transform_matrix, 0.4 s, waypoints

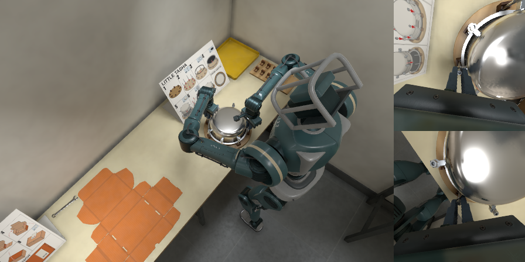R 302 -18 102, -1 -1 -100, 99 -12 -1, 10. L 505 103 102, 0 0 -100, -98 -18 0, 10. Base. Camera -118 605 1381, 40 -27 -88, -65 -76 -6
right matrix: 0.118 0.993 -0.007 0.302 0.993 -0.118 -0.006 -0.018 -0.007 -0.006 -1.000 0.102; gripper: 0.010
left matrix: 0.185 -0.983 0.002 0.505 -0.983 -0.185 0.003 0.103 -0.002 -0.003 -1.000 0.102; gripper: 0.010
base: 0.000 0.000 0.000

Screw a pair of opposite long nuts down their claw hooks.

right matrix: 0.867 0.498 -0.002 0.302 0.498 -0.867 -0.005 -0.017 -0.004 0.003 -1.000 0.102; gripper: 0.000
left matrix: -0.676 -0.736 0.002 0.505 -0.736 0.676 0.000 0.103 -0.002 -0.001 -1.000 0.102; gripper: 0.000
